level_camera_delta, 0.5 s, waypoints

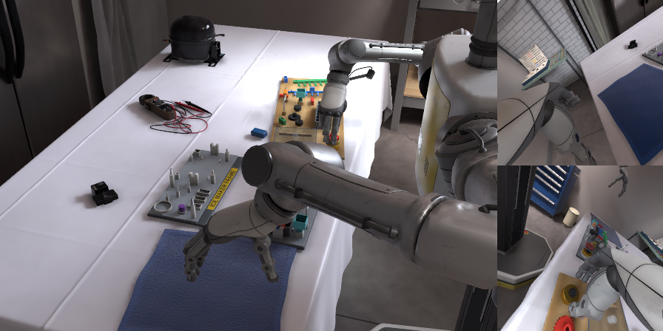R 243 820 1435, 0 100 0, -38 0 -92, 48, tips 13 18 134, 25 83 135, 6 83 135, -11 44 71. L -27 619 660, 0 100 0, 99 0 -15, 104, tips 9 10 133, 25 -112 135, 6 -113 135, -11 -113 131. Base. Camera 875, 0 54 84, 100 1 0

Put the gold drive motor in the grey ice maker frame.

R500526500500500500501t500500500i501500500r500500500 L500500500 B500500500
